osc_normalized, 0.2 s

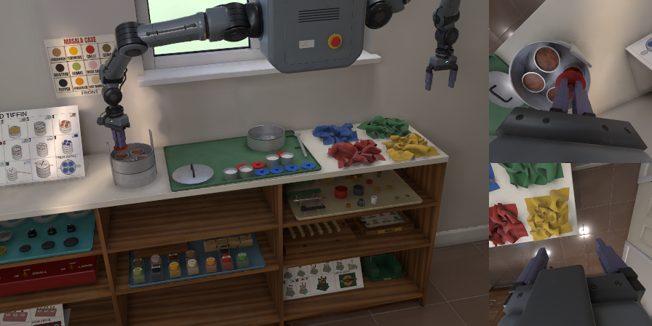R 167 -627 1125, 0 0 -100, 0 -100 0, 94. L 289 686 994, 0 0 -100, 73 69 0, 14. Base. Camera -1623 566 1822, 87 -17 -45, -22 -98 -4

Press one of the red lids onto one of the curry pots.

[0.000, 0.000, 0.000, 0.000, 0.000, 0.000, -1.00, 0.023, 0.016, -0.003, 0.000, 0.000, 0.000, 1.00, 0.000, 0.000, 0.000]
